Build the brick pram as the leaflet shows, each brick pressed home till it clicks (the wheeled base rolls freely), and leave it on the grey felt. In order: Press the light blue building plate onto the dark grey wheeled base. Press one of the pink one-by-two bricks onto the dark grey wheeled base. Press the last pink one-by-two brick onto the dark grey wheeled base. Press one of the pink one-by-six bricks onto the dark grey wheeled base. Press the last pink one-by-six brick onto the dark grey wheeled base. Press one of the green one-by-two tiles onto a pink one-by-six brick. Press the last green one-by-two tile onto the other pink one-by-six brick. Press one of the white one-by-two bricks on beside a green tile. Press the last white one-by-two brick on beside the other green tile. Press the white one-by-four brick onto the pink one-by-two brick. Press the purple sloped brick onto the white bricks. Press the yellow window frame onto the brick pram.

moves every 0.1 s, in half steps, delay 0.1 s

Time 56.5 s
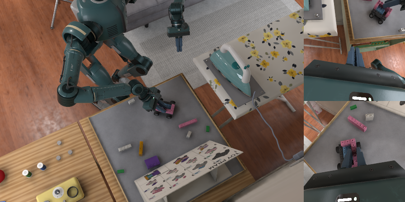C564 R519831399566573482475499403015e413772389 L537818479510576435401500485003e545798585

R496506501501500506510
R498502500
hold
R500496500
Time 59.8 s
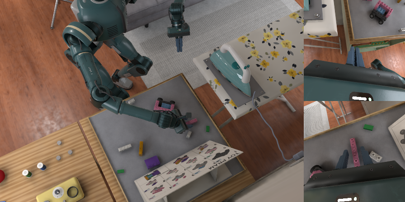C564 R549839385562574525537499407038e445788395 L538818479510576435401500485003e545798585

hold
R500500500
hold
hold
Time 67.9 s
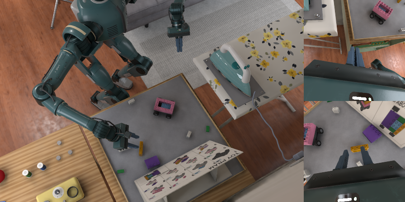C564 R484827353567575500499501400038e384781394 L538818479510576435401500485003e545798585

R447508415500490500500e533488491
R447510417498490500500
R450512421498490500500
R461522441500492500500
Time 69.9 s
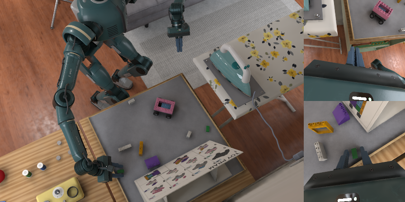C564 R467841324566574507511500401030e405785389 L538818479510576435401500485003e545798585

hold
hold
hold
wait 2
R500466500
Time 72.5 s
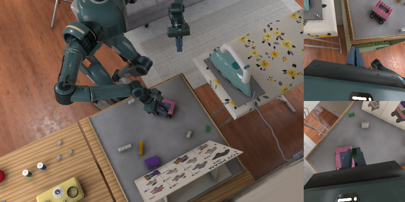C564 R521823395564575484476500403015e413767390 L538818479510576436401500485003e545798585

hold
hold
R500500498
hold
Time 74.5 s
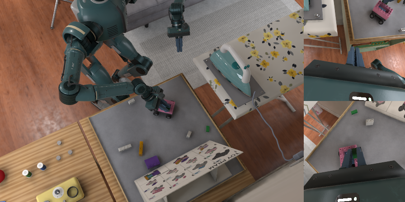C564 R522826398565574483474500403015e416768390 L538818479510576435401500485003e545798585

R500504500
R500508500
R500512500
R500512500
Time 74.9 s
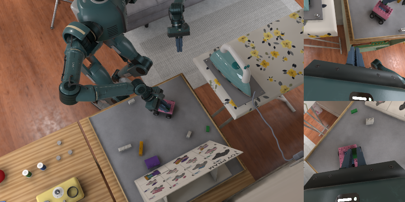C564 R522827398565574483475500403015e416768390 L538818479510576435401500485003e545798585

R500512500
R500518500500502502500
R500518500
hold
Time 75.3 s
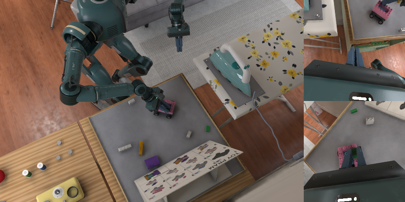C564 R522829398565574482474500403015e416769390 L538818479510576435401500485003e545798585

hold
R496510501
R496504501501500504510
R498502500
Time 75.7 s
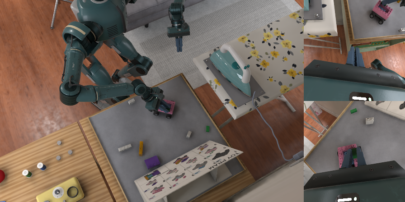C564 R522829398565574482474500404016e416769390 L538818479510576435401500485003e545798585

R502496500
hold
hold
hold
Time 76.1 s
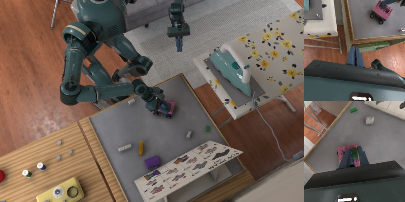C564 R522829398564574482474500404025e416769390 L538818479510576435401500485003e545798585

R509476496500498500529
R523456491
R551470479500498498500e536480507
R577498469499496496500e563490509
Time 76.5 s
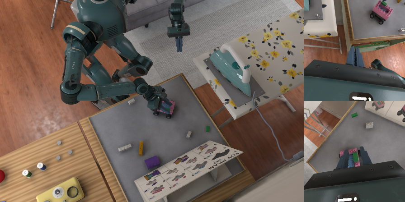C564 R526823397565574483475500403039e417767390 L538818479510576435401500485003e545798585

R591514464499494496500e578502512
R591514464499494496500
R591512464499496496500
R590514462499496496500
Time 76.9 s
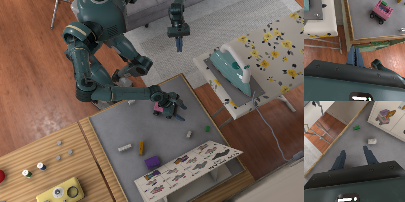C564 R544825389567573485479500402054e433767393 L538818479510576436401500485003e545798585

R592514462499494496500
R592514462499494494500
R587514465499496494500
R579518467499496496500
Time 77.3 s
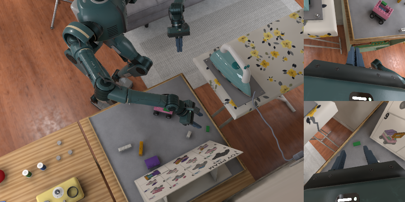C564 R564828381570571488483501402054e450775399 L538818479510576436401500485003e545798585

R560524475
R537532484498498498500
R517522492
R505510497
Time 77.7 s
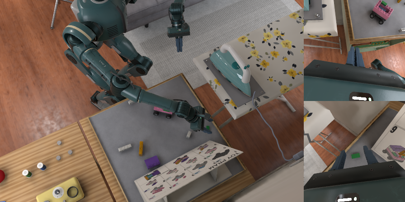C564 R575833377571570490485500401054e466786409 L538818479510576436401500485003e545798585

hold
hold
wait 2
R498518502
R495536507
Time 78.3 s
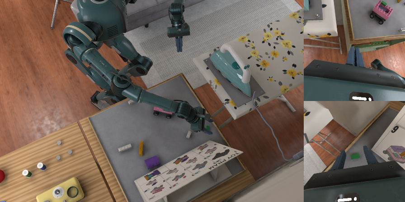C564 R575833377571570489485500401054e467787410 L538818479510576435401500485003e545798585

R495542507
R498530502502500498500
R500518502
hold
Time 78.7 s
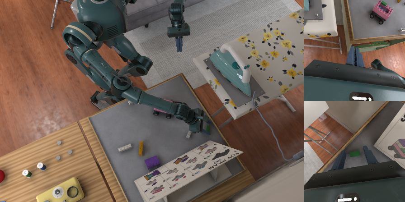C564 R575840378571569489485500401054e466790410 L538818479510576435401500485003e545798585

hold
R500500500500498500460
R500500500500500500460
R500500500500500500460
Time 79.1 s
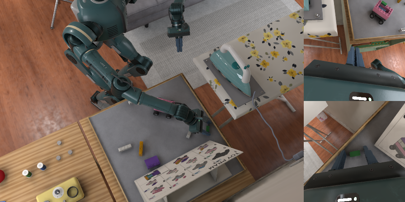C564 R575841378571569490485501401049e466791410 L538818479510576435401500485003e545798585

R500500500500500500460
R500500500500500500464
hold
hold
hold
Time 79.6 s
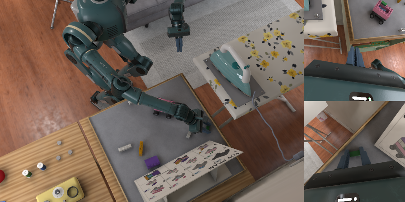C564 R575841378571569490485501401031e466791410 L538818479510576435401500485003e545798585

R496470499
R489442496500498500500
R462442486500494500500
R434464479500490500500
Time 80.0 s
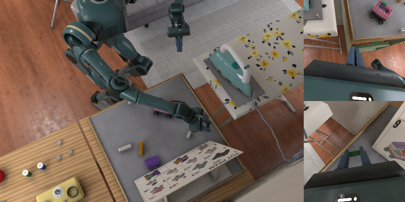C564 R573833378572569490486500401031e464787407 L538818479510576435401500485003e545798585

R414484469500486500500
R405498469500484502500
R403506470500484500500
R403508470500484500500e409502464
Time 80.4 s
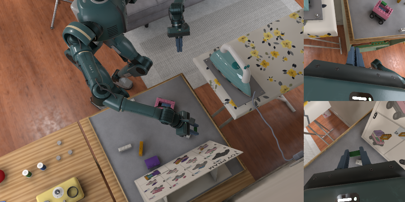C564 R555831371572569497496500400031e446784396 L538818479510576435401500485003e545798585

R403508470500484500500
R406510471500486502500
R423514476500488502500
R443520482500490500500
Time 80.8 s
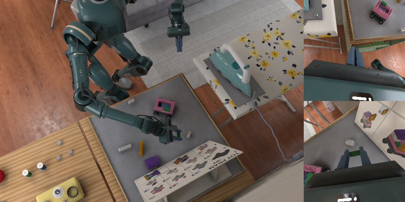C564 R534832365572570504506499400031e427785390 L538818479510576435401500485003e545798585

R465524487500494500500
R478528492502496500500
R489532496
R498530498500500500500
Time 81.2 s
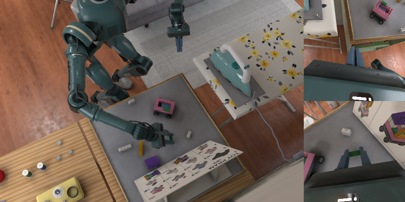C564 R527838363572569508511500401031e420788389 L538818479510576435401500485003e545798585

R500518500
R500506500500500500513
R500502500
hold
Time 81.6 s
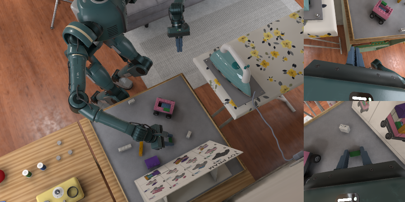C564 R527841362572569508511500401039e421790389 L538818479510576435401500485003e545798585

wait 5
R500498502
hold
hold
hold
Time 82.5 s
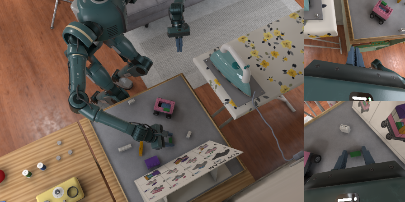C564 R527841363572569508511500401044e421790389 L538818479510576435401500485003e545798585

R500474498500506500500
R502452498500514502500
R502454498500524502500
R502474498500534502494
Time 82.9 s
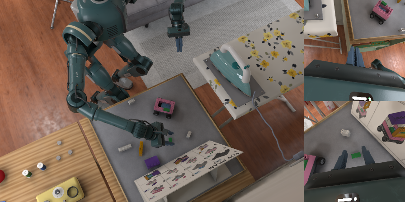C564 R527835362572570503504500400044e419787389 L538818479510576435401500485003e545798585

R501486496500538502500
R502490498502538502500
R501494496502538502500
R501498496500538502500
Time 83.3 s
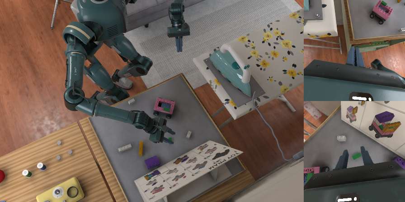C564 R528832362569571484476501403038e418781389 L538818479510576435401500485003e545798585

R502498498500538502500
R502498498502538500500e517486503
R499500496502538500500
R499500496502538502500
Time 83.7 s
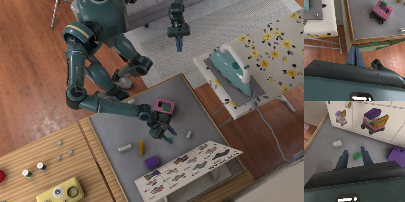C564 R528831361561571466451501413038e421777389 L538818479510576435401500485003e545798585

R497502497500538502500
R498504498500538502500
R498504498502538502500e534492507
R498502498502538502500
